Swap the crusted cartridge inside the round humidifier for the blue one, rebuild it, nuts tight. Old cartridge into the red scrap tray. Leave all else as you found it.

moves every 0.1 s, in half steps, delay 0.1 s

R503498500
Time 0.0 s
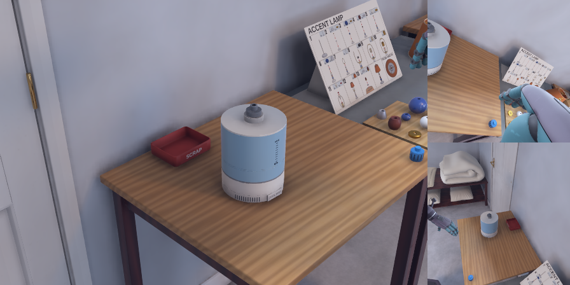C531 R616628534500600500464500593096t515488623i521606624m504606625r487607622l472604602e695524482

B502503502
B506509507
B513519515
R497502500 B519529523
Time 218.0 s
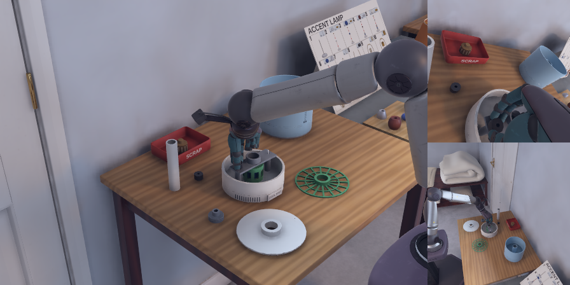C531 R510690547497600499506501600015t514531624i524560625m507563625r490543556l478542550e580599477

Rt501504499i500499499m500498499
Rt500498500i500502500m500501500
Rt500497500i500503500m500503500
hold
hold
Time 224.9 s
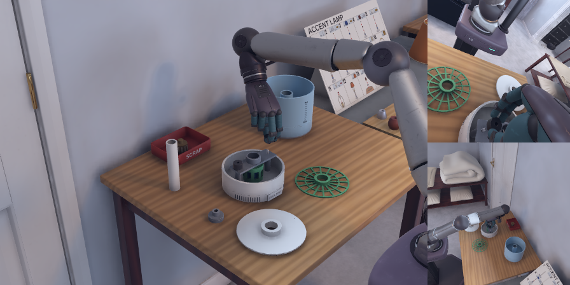C531 R531681565500600500532500405015t515532624i524563625m506563625r490543556l478541551e593625543

R503510499
R501514498
R501514498
R501516498
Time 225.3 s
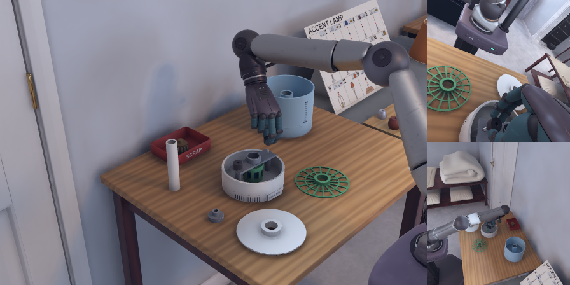C531 R531683565500600500532500405015t514532624i524562625m506563625r490543556l478541551e593626544

R503514499
R503516499
R503514499
R503512499
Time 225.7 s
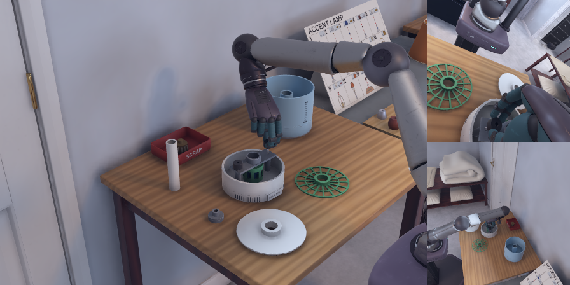C531 R531686565500600500532500405015t514532624i524562625m506563625r490543556l478541551e593626544

R502510501
R502508501
R500510500
R501510498
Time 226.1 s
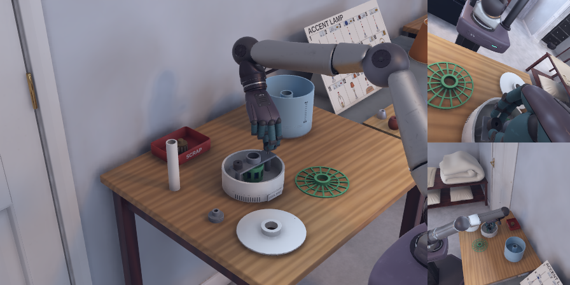C531 R531688565500600500532500405015t514532624i524562625m506563625r490543556l478541551e593627545

R501510498
hold
R503504499
hold
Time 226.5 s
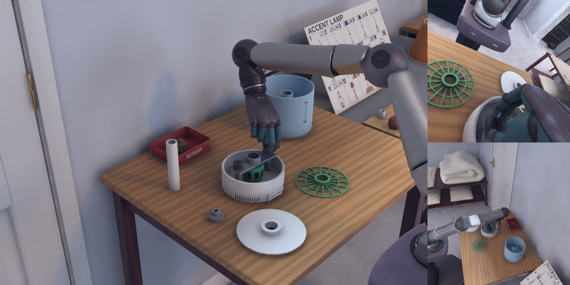C531 R531689565500600500532500405015t514532624i524562625m506563625r490543556l478541551e593627545

hold
R503500499502546501500
R503500497502592501500t502518494m500491496
R503500497500632500500
R503500497500648500500
R503500499497654501500
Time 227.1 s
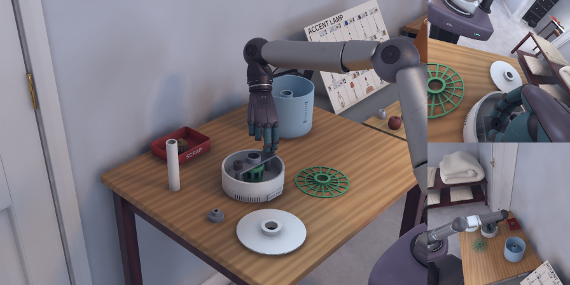C531 R531689565500600501487501401015t514532624i524562625m506563625r490543556l478541551e604620542

R501500498499656502500
R501500498499656502500
R501500498499656502500t504519494i498491497
R501500498499654502500
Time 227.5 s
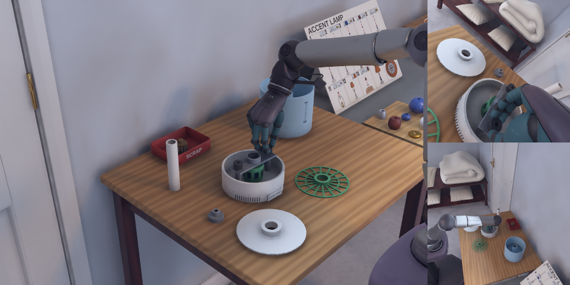C531 R531689564501600500418501443016t514531624i524562625m506563624r490543556l478541551e616606527

R501500498499652502500
R501500498501638503500
R503500499502622501500
R501500498502608501500
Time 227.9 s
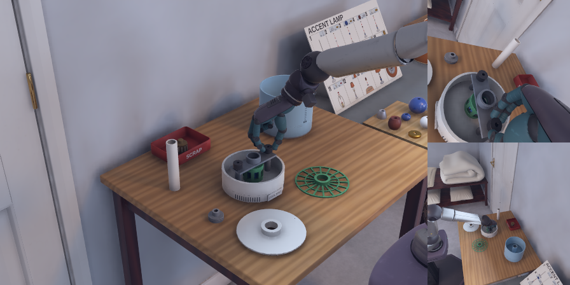C531 R531689564501600499402501519016t515531624i524562625m506563624r490543556l478541551e614596506

R501500498502596501500
R501500498501588503500
R501500498501582503500
R501500498500580500500
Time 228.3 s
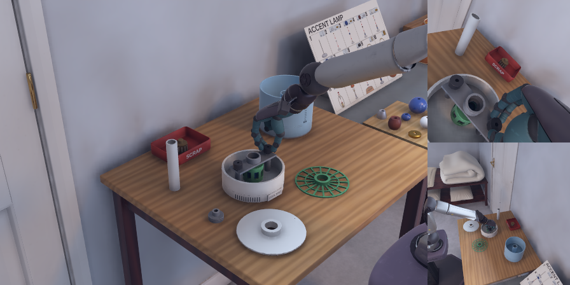C531 R531689564501600499425501566015t515532624i524562625m506563624r490543556l478541551e607593494

R501500498500582500500
R501500498500586500500
R500500500502590501500
R500500500503602499500
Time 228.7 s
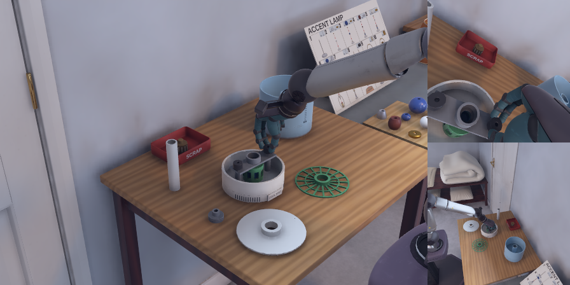C531 R531689564500600498460502592015t515532624i524562625m506563624r490543556l478541551e601593489

R499500502503622499500
R499500502501638498500
R499500502501650498500
R499500502501654498500
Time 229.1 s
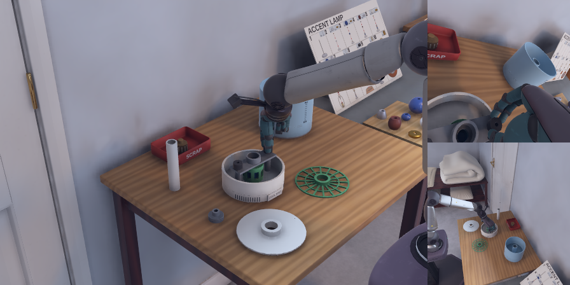C531 R531689564499600499523502597016t515532624i524562625m506563624r490543556l478541551e588597490

R501500503501654498500
R502500501501654498500
R502500501499654497500e399578564
R502500501499652497500
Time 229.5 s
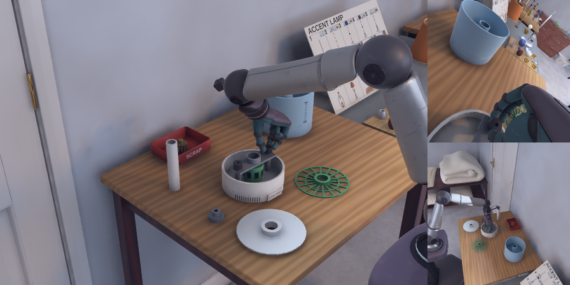C531 R531689564498600500588501548016t515532624i524562625m506563624r490543556l478541551e570607496

R502500501498648499500t503518494m500492497
R502500501498620499500t501509498i499496499m500496499
R502500501498580499500t500499500i500501500m500501500
Rt500497500i500502500m500502500
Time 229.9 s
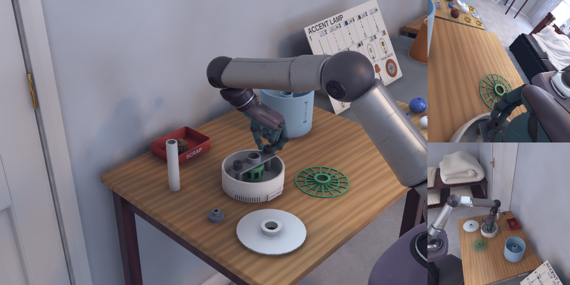C531 R531689565499600501597501475016t514531624i524562625m506563625r490543556l478541551e561617506

Rt501496500i500504500m500504500
Rt501497500
hold
Rt500498500i500501500r500498502l500499501
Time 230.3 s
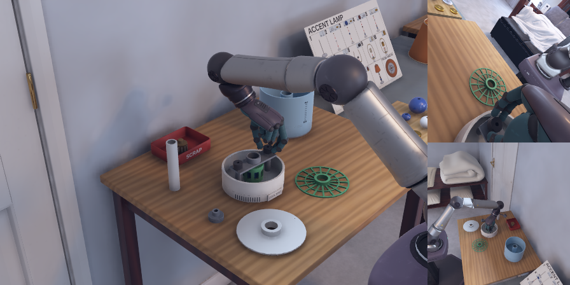C531 R531689565500600500593500464025t515527624i524566625m506568625r490543556l478541551e561618508

Rt500498500i500501500r500499504l500499503
R503498499500490500500i500502500r500497504l501498506
R503500499500450500500r500499506l500500504
R503500499500406500500m500501500r500499503l500500502
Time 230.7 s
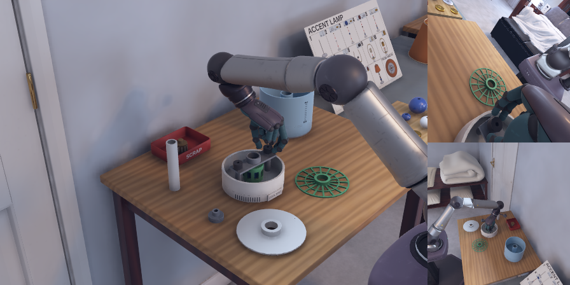C531 R531689565500600500595500470027t515525624i524568625m506568625r490540561l478540556e561617507

R503498499500370500500r500500502l500500502
R503496499502354501500r500500502
R501496498502348501500e590424438
R501498496503346499500r500500502l500500502
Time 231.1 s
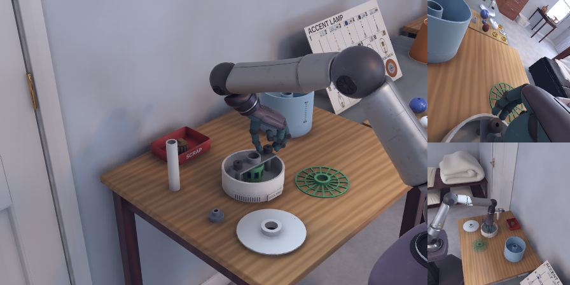C531 R531690565499600500591501540028t515525624i524569625m506569625r490540564l478540558e570607496

R500498496503346499500r500500502
R500498496503346499500
R501498496502346501500l501499501
R504498495502350501500
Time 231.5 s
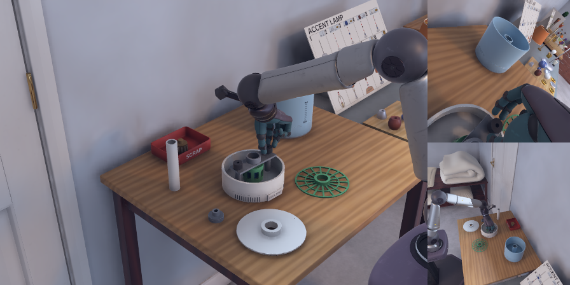C531 R531690565500600499532501595028t515525624i524569625m506569625r490540566l478539559e587597490

R504496495502366501500
R504496495502384501500
R503496499502400501500
R502496501501410503500
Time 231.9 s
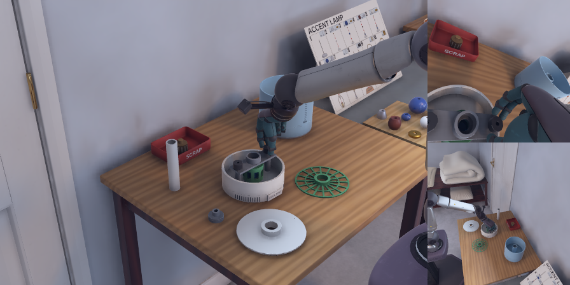C531 R531690564501600499465502594028t515525624i524569625m506569625r490540566l479539560e601593489

R503496503501416503500
R503496503501422503500
R503496503501424503500
R504496501501420503500
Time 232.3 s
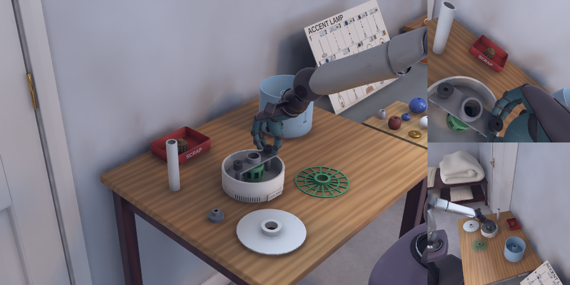C531 R531690564501600499428502570028t515525624i524569625m506569625r490540566l479539560e607593494

R504496501501412503500
R502496501500406504500
R501496503500392504500e544530604
R500496500499374504500
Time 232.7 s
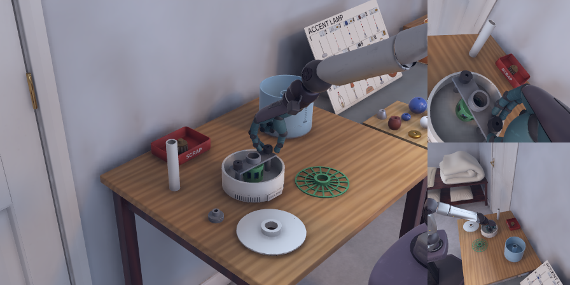C531 R531690564502600500406502534028t515525624i524569625m506569625r490540566l479539560e611594501

R502496501499360502500
R504496501499350502500
R506498502499348502500
R506500502497346501500
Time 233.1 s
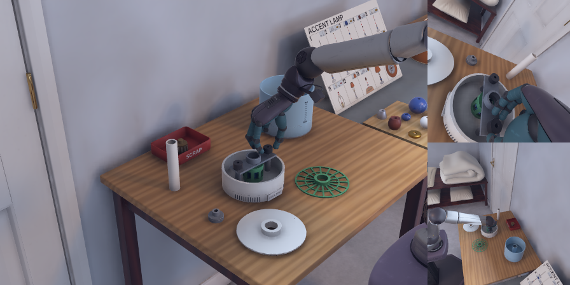C531 R531689564500600501412501452028t515525624i524569625m506569625r490540566l479539560e615605526

R506502502498346499500
R503502503499346497500
R503502503501348498500
R502502501501352496500t500501500
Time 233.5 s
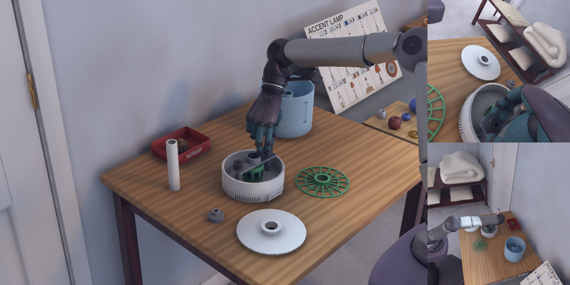C531 R531689564498600501477500403028t515525624i524569625m506569625r490540566l479539560e605620542

R502500501500380496500t500505500i500496500m500496500
R501500498500420496500
Rt500504500i500496500m500496500
Rt500499500i500496500m500496500
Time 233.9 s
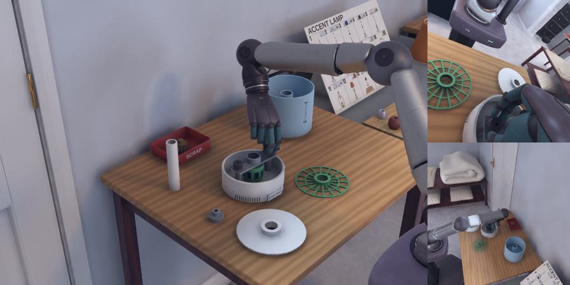C531 R531689565499600500529500404021t515529624i524565625m506565625r490540566l479539560e594626545

Ri500496500m500496500
Ri500496500m500498500
Rt500502500i499500500m501500500
Rt501511498i499497499m500497499r500500499l500501498
R502500501500510500500t502519495i498493498m500493497r500500497l500500497
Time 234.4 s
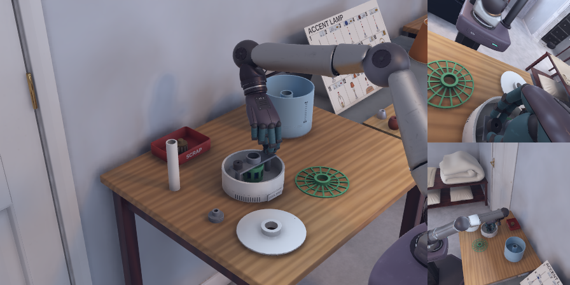C531 R531689564500600500531500405020t515528624i524563626m506563625r490540566l479539560e594627545

R502500501500550500500t502521493i498490497m499490496l501500497
R501500498500594500500r500500497l501500497
R501498498500630500500t502520493i499489496m499489496r500500497
R501498498500646500500i499488496r500500497l500500498
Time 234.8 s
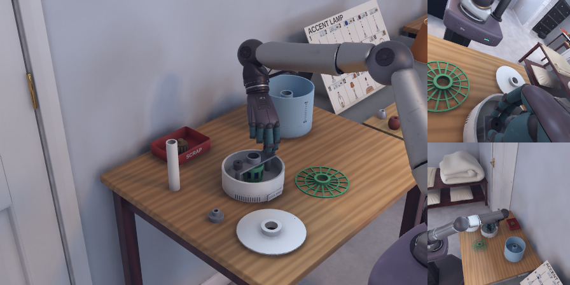C531 R531690565500600500512500401016t515531624i523562625m506563625r490540563l479539556e597625544

R501498498499652502500r500500497l500500498
R499498497499654502500r500500497l500500498
R499498497499654502500
R498498499499652502500t502521493i498490497m500491496r499501498l500501498
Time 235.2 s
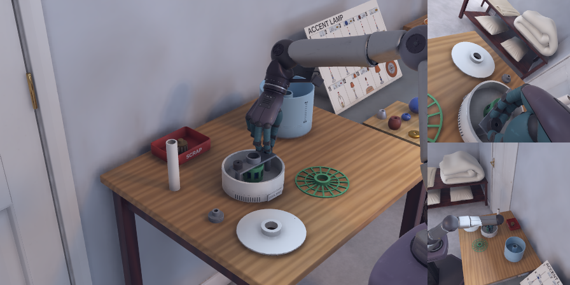C531 R531690564501600500437501422016t515530624i524561625m506561625r491540559l479539554e611613536

R500498500501652503500
R499498502502648501500
R499498502502636501500r500501499l500501499
R499500502502620501500
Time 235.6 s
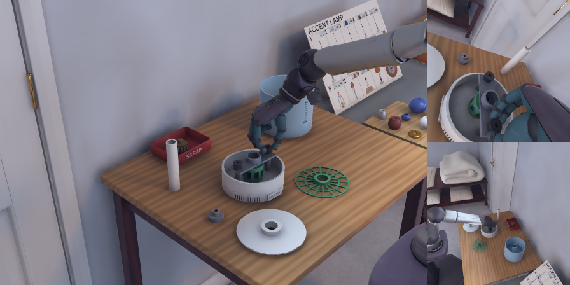C531 R531690564501600499400501494016t515530624i524561625m506561625r490541557l479540552e616599516

R500500500502606501500
R500498500502594501500r500502499l500501499
R500498500502584501500
R500498500502580501500
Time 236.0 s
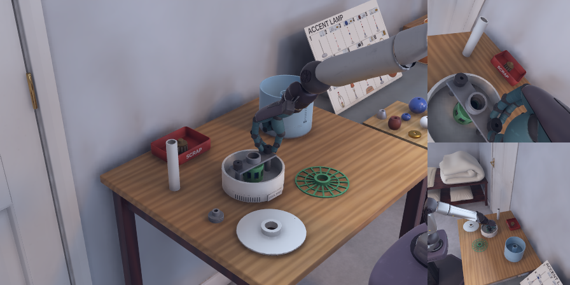C531 R531690564501600499416502554016t514530624i524561625m506561625r490542556l478541551e610593499

R500500500502578501500
R499498502502582501500
R499498502502586501500
R501498503502590501500
